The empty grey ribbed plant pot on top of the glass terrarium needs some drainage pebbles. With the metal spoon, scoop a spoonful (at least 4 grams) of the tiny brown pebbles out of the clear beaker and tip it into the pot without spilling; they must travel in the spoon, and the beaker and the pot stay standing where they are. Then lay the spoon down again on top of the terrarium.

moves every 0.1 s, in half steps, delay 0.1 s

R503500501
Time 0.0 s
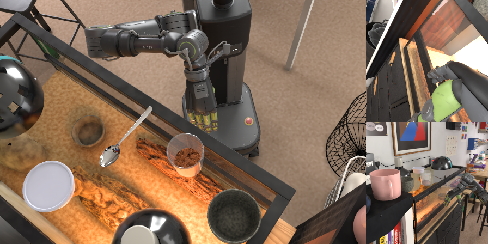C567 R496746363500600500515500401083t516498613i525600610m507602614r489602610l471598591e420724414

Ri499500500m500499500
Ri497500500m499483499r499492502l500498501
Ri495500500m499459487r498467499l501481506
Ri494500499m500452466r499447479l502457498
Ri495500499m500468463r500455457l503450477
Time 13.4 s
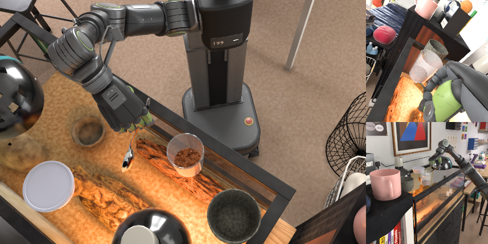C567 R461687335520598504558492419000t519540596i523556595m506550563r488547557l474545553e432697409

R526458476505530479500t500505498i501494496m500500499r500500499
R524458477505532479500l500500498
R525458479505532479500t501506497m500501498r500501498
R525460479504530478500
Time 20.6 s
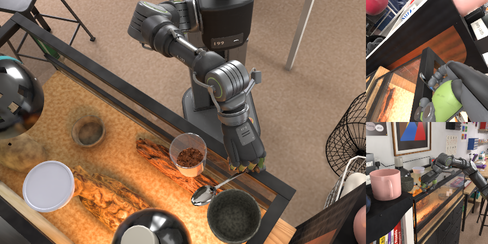C567 R515709317482598489552500415017t519528597i520573598m506550570r488546564l474544558e462688399

R502500504
R504496503
R503492501
R503490492
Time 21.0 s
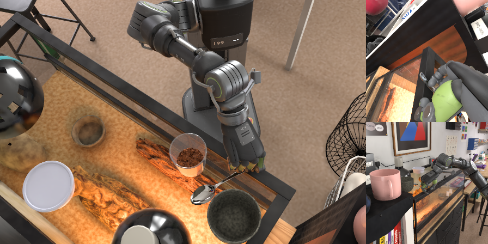C567 R515709317482598489552500415017t519528597i520573597m506550570r488546564l474544558e462688399

R504490480
R504496469
R504504464
R504510476
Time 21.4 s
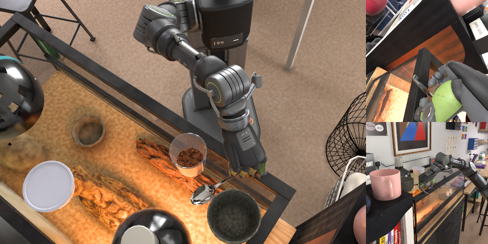C567 R516708312482598489552500415017t519528597i520573597m506550570r488546564l474544558e465689397

R503512492
R501510502
R500506504
R500506504
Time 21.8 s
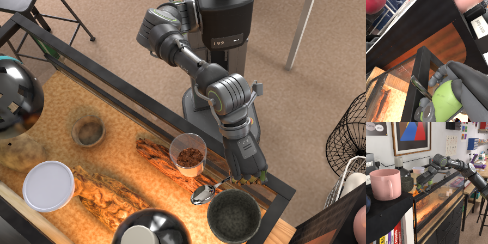C567 R516710310482598489552500415017t519528597i520573597m506550570r488546564l474544558e467691395

R501506502
hold
Rt500499501
Ri500500501
hold
R503504501
Rt500504501i501495500
hold
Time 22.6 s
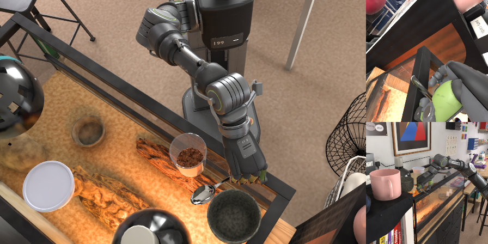C567 R516710310482598489552500415017t519528597i520572597m506550570r488546564l474544558e467691395

R501504502t500504500
Rt500503500i500495499
hold
Rt500502500i500495499
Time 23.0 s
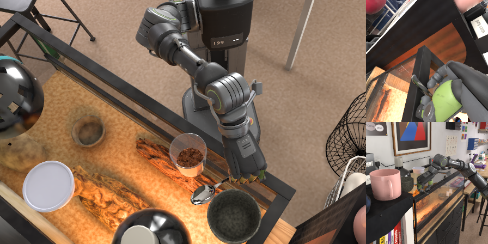C567 R515710310482598489552500415009t518533597i521566597m506550570r488546564l474544558e467691395

Rt500502501i500496500
Rt500502501i500496500
Rt500502501i501496499
Rt500503501i501495499
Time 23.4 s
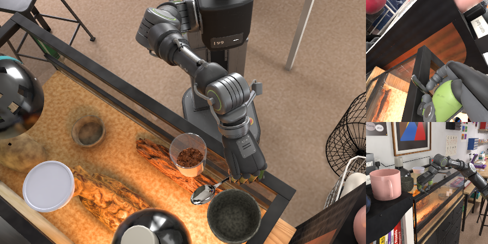C567 R515710310482598489552500415004t518536597i522561597m506550570r488546564l474544558e467691395

Ri501495499
Rt500499500i500499499
Rt501502498i501497497m500500499r500500498l500500499
Rt501505497i501495496m500500497l501500498
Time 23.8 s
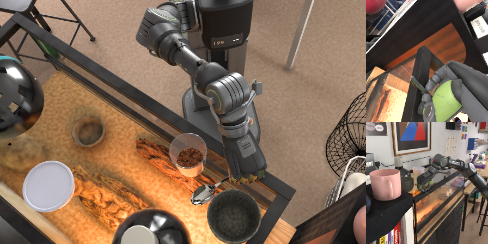C567 R516710310482598489552500415002t518536597i522560596m506550570r488546564l474544558e467691395

R503502501r500500498
Rt501506498i501494497m500500497r500500498l501500498
Rm500500497r500500498l500500498
R503498501r500500498l500500498
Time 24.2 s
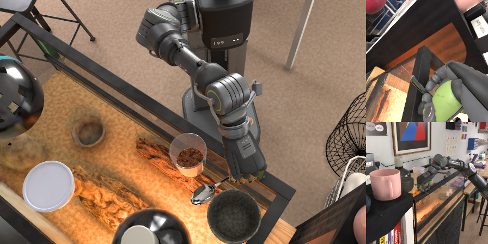C567 R515710310482598489552500415002t518536596i523559596m506550567r488546561l475544556e467691395

R506496504500502500500m500500497r500500498l500500498
R513496507500504500500t501505498i500495497r500500498l500500498
R520496513500510500500t501503499i500497498m500500498r500500498l500500498
R527496518500514500500t500502499r500500498
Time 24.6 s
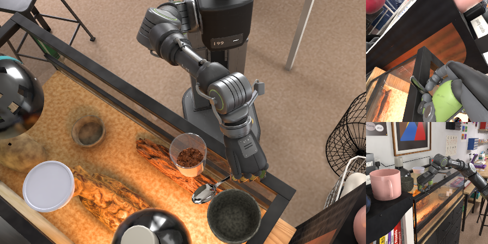C567 R517710310482598490550500414002t519536597i522559596m506550564r488546559l475544553e467690396

R531496522500514500500i500498499l500501500
R534496523500510500500r500501499
R533498521t500503498m500500501
R530502519e507498501
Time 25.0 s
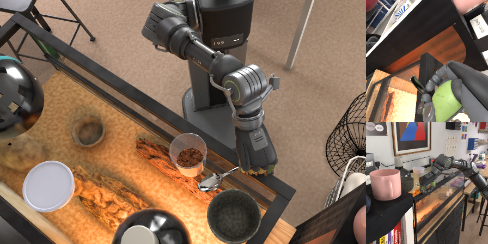C567 R522710314481598491543500410002t519536597i522559596m506550563r488547557l475544553e471689397

R521502514
hold
R504500504
hold
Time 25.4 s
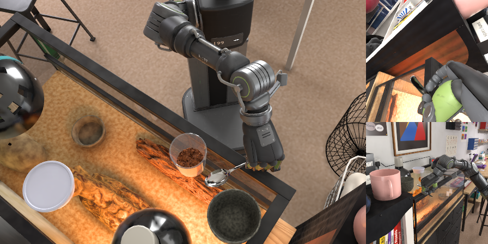C567 R525710316481598491543500410002t519536597i522559596m506550564r488547557l475545553e472688398

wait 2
R501502502
R501506502t500502499
Rt500501500i500499500
Rt500499500i500501500
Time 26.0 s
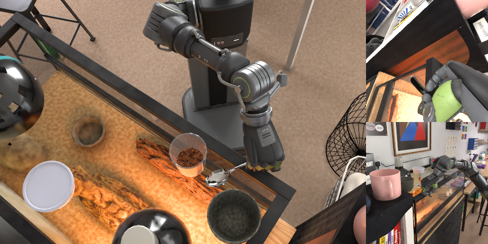C567 R526711316481598492543500410002t519536597i522559596m506550564r488547557l475545553e472688398

Rt500498500
Rt500497500i500502501
Rt500495500i499507501m500500502r500500502l500500501
Rt500494500i498510501m500500504r500498503l500499502
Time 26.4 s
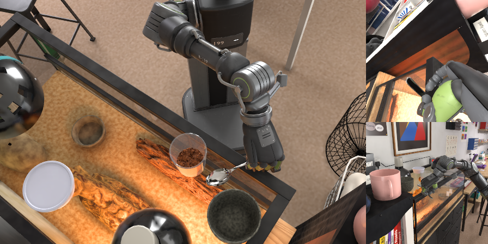C567 R526711316481598491543500410005t519534597i522560596m506550564r488547557l475545553e472688398

R502500504t500497500m500500505r500498503
Rt500500501m500500504r500499503l500499502
Rm500500503
R501496502t500498500i500503500r500501503l500500503
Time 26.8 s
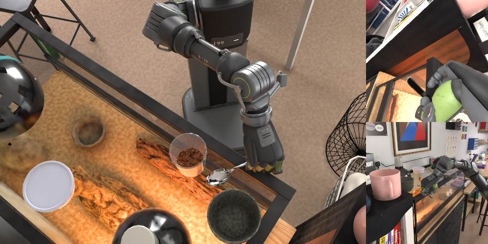C567 R526711316481598491543500410013t519530597i520570597m506550569r488546561l475543555e471688398

R501486502
R500474504
R497452513
R493438521
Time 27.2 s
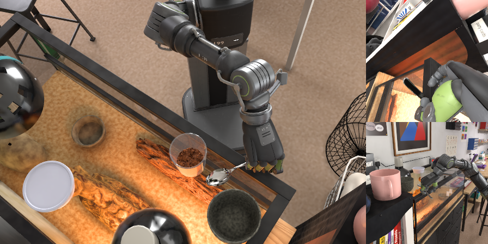C567 R525708316481598492543500410016t518529597i520572597m506550570r488546563l475544558e472688398

R495450521
R497476513
hold
hold
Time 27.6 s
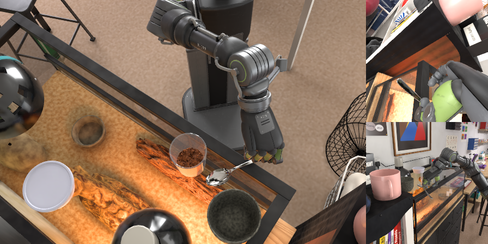C567 R524701319481598491543500410016t518528597i520572597m506550570r488546563l475544558e474687399

hold
hold
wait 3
R501500502t500499501i500501502m500500501
Rt499495507i500507508m499500510
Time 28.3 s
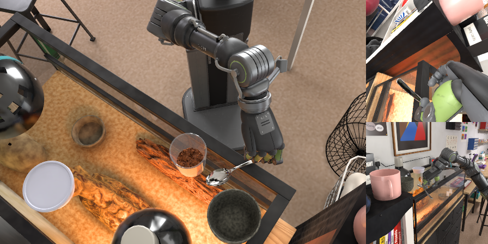C567 R524701319481598491543500410016t518528597i520572597m506550570r488546563l475544558e474687399

Rt498485514i501517513m499508529
Rt498477514i502521510m499533540
Rt499476509i504520503m501549532
Ri505511500
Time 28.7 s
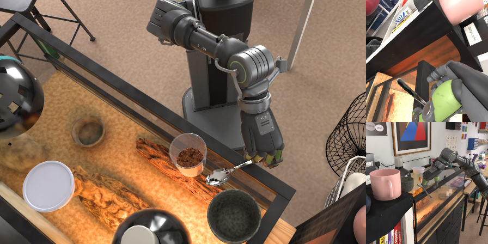C567 R524701319481598491543500410053t516511612i521593610m505567607r488546563l475544558e474687399

Rm501523502
Rt500497500m501511499
Rt500498500
R497498508498494505500t500506500i500495502m500493500
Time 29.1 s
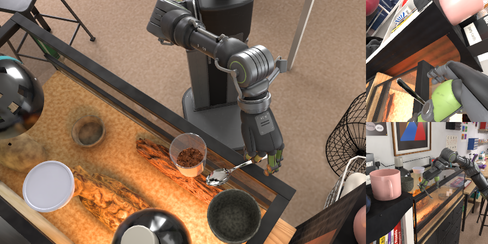C567 R524701319481598491543500410083t516499613i526600610m507601614r488546563l475544558e474687399

R493496513498482514500t500512500i500490503m500487500
R487492518497470521500m500487500
R486492521496466524500t500510500i500490502m500488500
R486492521495466525500t500510500i500489502m500488500
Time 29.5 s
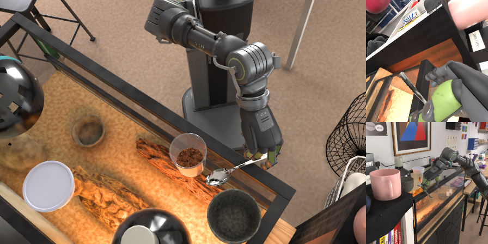C567 R522700321473596487554504416065t516509614i526591612m507589614r488546563l475544558e473686400

R488492521495466525500t500510500i500489501m500489500
R487492520495464525500t500509500i500491501m500495500
R487494520494464523500t500499500i500502500m500499500
R487496520494466523500t500504499i500499500m500496499e473500504
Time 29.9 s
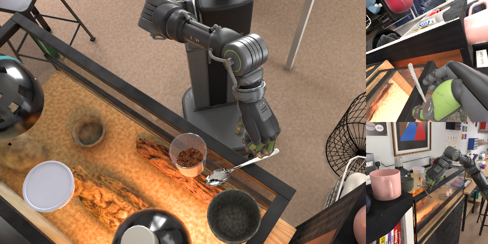C567 R519699324462589476571511431043t516520614i526579614m507578614r488546563l475544558e469685402

R489498519494466523500t500503500i500497500m500498500
R488500517494466523500t500505500i500496500m500499500
R490502516494466523500
R490502516492466524500i500499500
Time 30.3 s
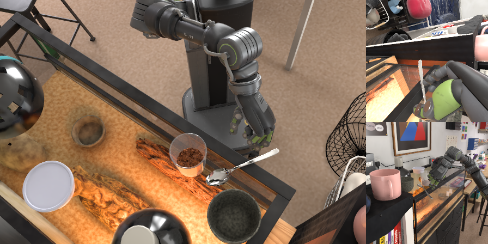C567 R516699327456582462583520448038t516523613i526578614m507576614r488546563l475544558e464685403

R492504515492466524500
R493506513492466524500
R493506513492466524500i500499500
R494508510490466525500
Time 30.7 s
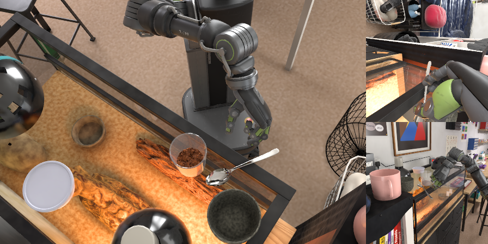C567 R514700328454572448589532466037t516523614i526577614m507576614r488546563l475544558e459685405

R494508510489468523500t500505499i500502500m500498500
R496508509489468523500t500501500i500502500m500500501
R496508511489468523500t500502500i500503500m500499500
R497508508487466524500t500498500i500498500m500501500e477510498
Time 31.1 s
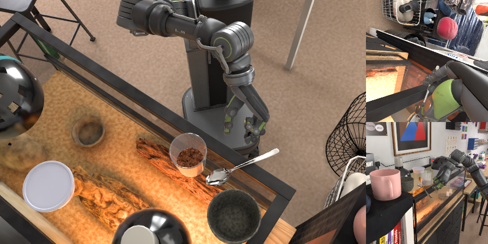C567 R513701330457561433588544483035t516526613i526578614m507576615r488546563l475544558e454685406

R499510507487468524500
R500510504487468524500
R502510504487468524500
R504510503486468525500
